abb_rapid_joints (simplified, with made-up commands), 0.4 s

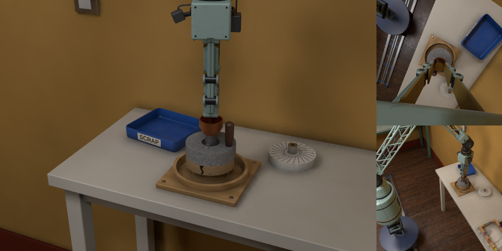R joints 9 39 101 0 40 62, 800 -123 198, 0 0 -100, 95 32 0, 36. Torso joints 222. Camera -193 -515 661, 82 37 -44, 41 -91 -1
MoveAbsJ [9.0,38.8,101.1,-0.3,40.1,62.3], v10, fine, tool0;
g_MoveTo 36.0;
Set_torso [221.7];

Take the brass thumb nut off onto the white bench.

MoveAbsJ [9.1,38.9,101.0,-0.2,40.3,100.3], v10, fine, tool0;
